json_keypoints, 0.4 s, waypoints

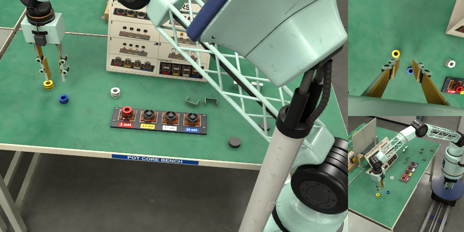R 812 614 87, -2 -2 -100, -34 -94 3, 49. Base. Camera -373 542 1065, 65 -22 -73, -28 -96 5
{"arm": {"points": [814.8, 616.6, 207.1, 823.8, 646.8, 86.3, 800.3, 581.9, 88.0]}, "base": [0.0, 0.0, 0.000]}

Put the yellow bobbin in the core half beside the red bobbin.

{"arm": {"points": [845.7, 651.4, 183.4, 857.2, 683.6, 63.3, 833.6, 618.8, 63.4]}, "base": [-0.1, -0.1, 0.000]}
